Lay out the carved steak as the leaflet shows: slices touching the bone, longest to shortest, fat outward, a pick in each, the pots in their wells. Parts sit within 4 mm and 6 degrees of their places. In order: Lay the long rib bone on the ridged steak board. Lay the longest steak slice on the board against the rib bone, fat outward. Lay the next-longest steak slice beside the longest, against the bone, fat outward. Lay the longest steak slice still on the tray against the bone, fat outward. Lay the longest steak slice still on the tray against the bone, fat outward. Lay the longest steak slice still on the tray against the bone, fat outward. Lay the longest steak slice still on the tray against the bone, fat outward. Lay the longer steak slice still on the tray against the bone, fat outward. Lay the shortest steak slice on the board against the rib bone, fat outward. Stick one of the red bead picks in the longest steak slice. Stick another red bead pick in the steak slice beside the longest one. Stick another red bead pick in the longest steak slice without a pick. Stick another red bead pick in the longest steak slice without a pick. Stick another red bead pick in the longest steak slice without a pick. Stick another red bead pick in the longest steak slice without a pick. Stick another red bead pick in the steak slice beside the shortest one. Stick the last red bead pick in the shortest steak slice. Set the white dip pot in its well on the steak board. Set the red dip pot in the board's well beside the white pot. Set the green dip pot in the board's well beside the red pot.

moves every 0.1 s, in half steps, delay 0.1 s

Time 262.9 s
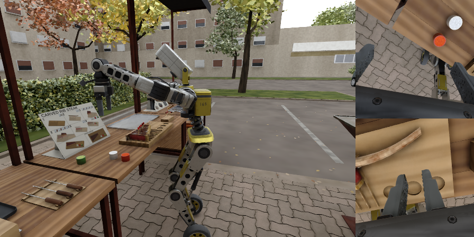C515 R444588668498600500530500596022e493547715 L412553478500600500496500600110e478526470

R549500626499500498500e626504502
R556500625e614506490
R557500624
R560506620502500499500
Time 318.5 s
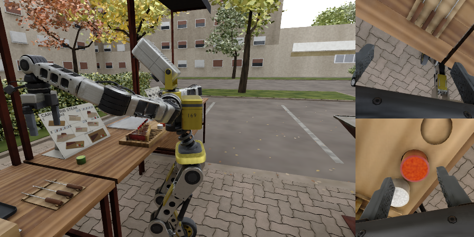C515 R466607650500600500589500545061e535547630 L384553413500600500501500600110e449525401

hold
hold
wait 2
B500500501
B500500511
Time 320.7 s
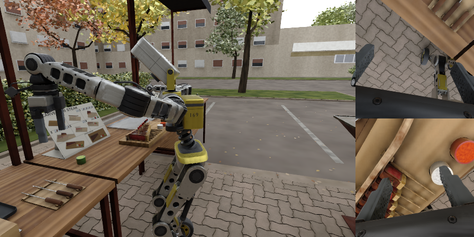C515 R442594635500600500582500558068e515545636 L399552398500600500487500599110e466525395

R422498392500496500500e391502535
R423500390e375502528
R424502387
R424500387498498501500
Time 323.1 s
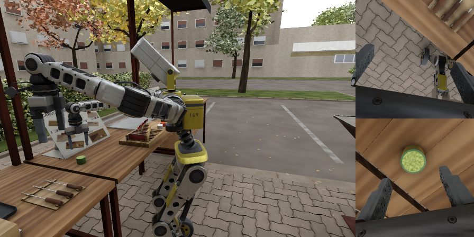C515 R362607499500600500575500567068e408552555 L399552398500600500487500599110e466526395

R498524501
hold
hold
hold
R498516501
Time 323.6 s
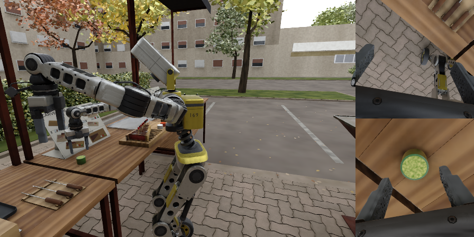C515 R361612499500600500574500567068e409556554 L399552398500600500487500599110e466526395

R500536500
R500550500
R500552500
R502544499
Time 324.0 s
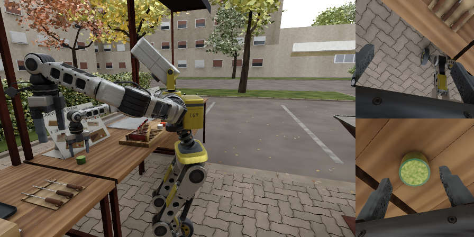C515 R361618500500600500574500567068e409559554 L399552398500600500487500599110e465526395

R502532499
R500516500
hold
hold
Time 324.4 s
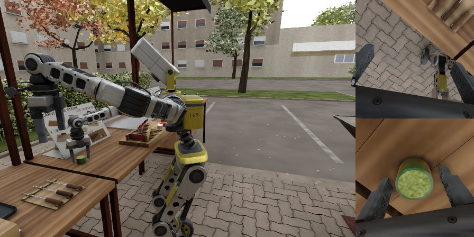C515 R362626499500600500574500567068e410562552 L399552398500600500487500599110e465526395

hold
R500500500500500500495
hold
R500500500500500500495
hold
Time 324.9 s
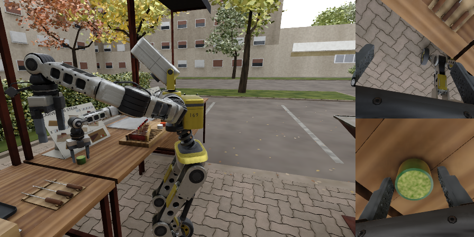C515 R362626500500600500574500567063e410562553 L399552398500600500487500599110e466526395

R500500500500500500495
hold
R500500500500500500495
hold
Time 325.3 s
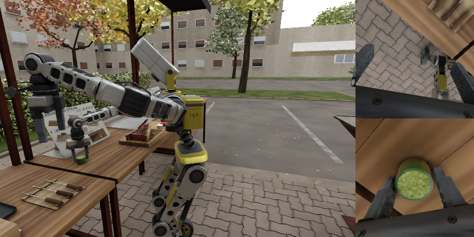C515 R362626500500600500574500567053e410562553 L399552398500600500487500599110e466526395

R500500500500500500495
hold
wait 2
R500490500500500500495
R500472500
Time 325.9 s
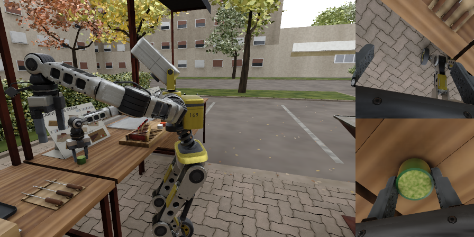C515 R362626500500600500574500567047e410562553 L399552398500600500487500599110e466526395

R497446499
R500424500
R500422500
R500440500
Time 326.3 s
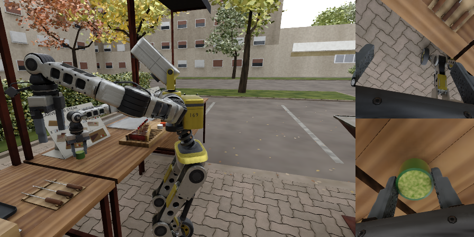C515 R361615500500600500574500567047e409557554 L399552398500600500487500599110e465526395

R500466500
R500486500
R500496500
hold
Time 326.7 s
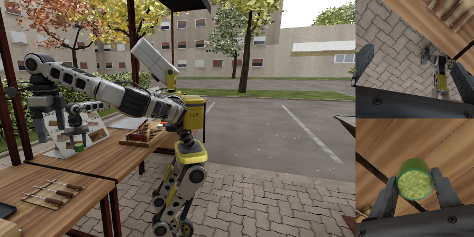C515 R361607500500600500574500567047e408553555 L399552398500600500487500599110e465526395

hold
B500500495
B500500483
B500500473
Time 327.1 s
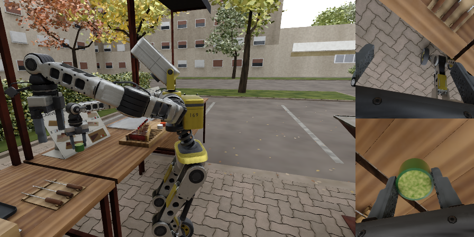C515 R361607501500600500575500566047e409553555 L398552399500600500488500599110e465526396

R499500503 L498500504 B500500473
B500500486
L501500497
hold
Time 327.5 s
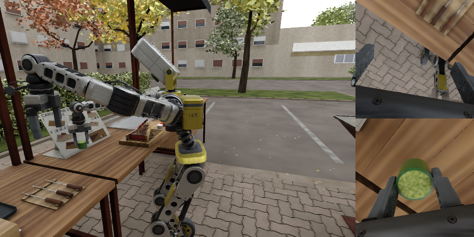C515 R360607510500600500579500561047e411553561 L391552406500600500494500600110e457525398

hold
hold
R500482500
R504460502
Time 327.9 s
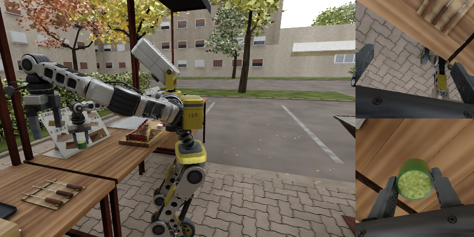C515 R361606509500600500579500562047e411553561 L391552405500600500494500600110e457525398

R511434515
R520422530
R539434556500502500500
R556458581
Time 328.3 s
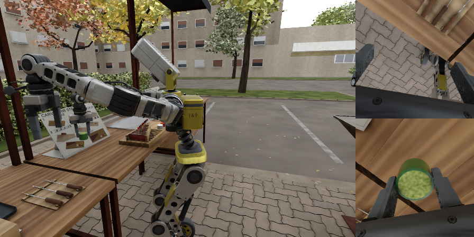C515 R364592514499600500579501561047e410547566 L391552405500600500494500600110e457525398

R568480599499504498500
R575492607501504497500
R578500608501504497500
R577502610501504497500
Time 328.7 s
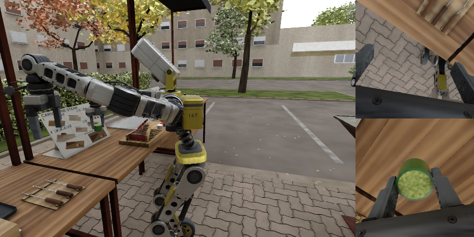C515 R379588535499600500581501559047e414547593 L391552405500600500494500600110e457525398

R577502610501504497500
R577500610501504497500
R579500609501504497500
R579502609501504497500
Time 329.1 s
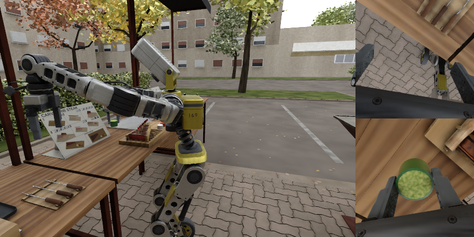C515 R395588558499600500582501557047e427548618 L391552405500600500494500600110e457525398

R577502610501504497500
R577500610499504498500
R577500610499504498500
R577500610
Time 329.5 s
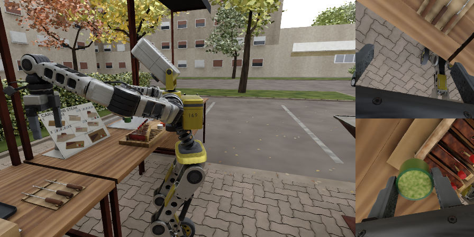C515 R412588582499600499584501554047e451549637 L391552405500600500494500600110e457525398

R576500609502504499500
R576500609502504499500
R577500610501504497500e654492504
R577500610
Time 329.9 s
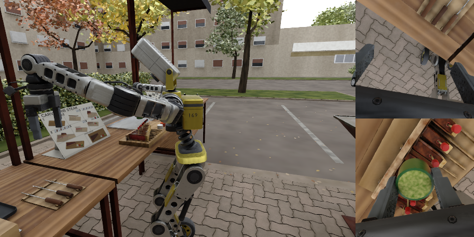C515 R429588606499600500586500552047e483546646 L391552405500600500494500600110e457525398

R576500609500504500500
R577500610
R575500611502504499500e603506459
R575500611502504499500
